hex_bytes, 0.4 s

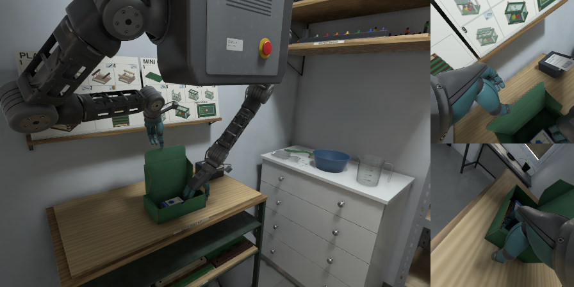R -60 536 921, -3 99 11, -81 4 -58, 63, tips 15 8 124, 21 86 124, 4 86 125, -12 86 122. L -223 288 959, 14 99 5, 41 -1 -91, 43, tips 15 -17 124, 21 -76 125, 4 -75 125, -13 -76 122. Base. Camera 1446, 1 29 96, 100 -2 0

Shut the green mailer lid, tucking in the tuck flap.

80080080080080080047C8008008008047FB80E80080080080080080085A7E191B80F6687AB9078007F1808800800800800800800800800800800800800
